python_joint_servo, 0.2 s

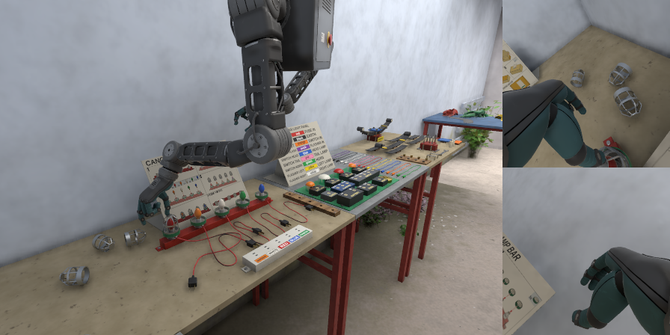R joints -35 82 -37 134 -71 -55 122, 318 -273 326, 57 10 -82, 80 15 58, 42, tips 15 18 124, 24 75 126, 6 75 125, -10 40 66. L joints -13 7 -11 96 150 75 -98, 389 287 121, -2 -5 -100, -45 -89 5, 45, tips 17 -6 124, 15 -89 126, 6 -43 74, -10 -40 66. Torso joints 670. Base. Camera -251 978 588, 37 -87 -32, -92 -38 -2
right.servo_j([-0.616, 1.430, -0.641, 2.346, -1.237, -0.961, 2.134])
right.gripper.move(0.042)
right.move_thumb(0.015, 0.018, 0.124)
right.move_index(0.024, 0.075, 0.126)
right.move_middle(0.006, 0.075, 0.125)
right.move_ring(-0.010, 0.040, 0.066)
left.servo_j([-0.228, 0.116, -0.197, 1.674, 2.613, 1.303, -1.704])
left.gripper.move(0.045)
left.move_thumb(0.017, -0.006, 0.124)
left.move_index(0.015, -0.089, 0.126)
left.move_middle(0.006, -0.043, 0.074)
left.move_ring(-0.010, -0.040, 0.066)
torso.move(0.670)
base.move(0.000, 0.000, 0.000)

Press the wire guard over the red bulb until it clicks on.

right.servo_j([-0.617, 1.432, -0.640, 2.348, -1.236, -0.963, 2.135])
left.servo_j([-0.227, 0.110, -0.190, 1.688, 2.560, 1.284, -1.638])
left.gripper.move(0.023)
left.move_thumb(0.027, -0.028, 0.122)
left.move_middle(0.006, -0.044, 0.074)
left.move_ring(-0.010, -0.040, 0.065)
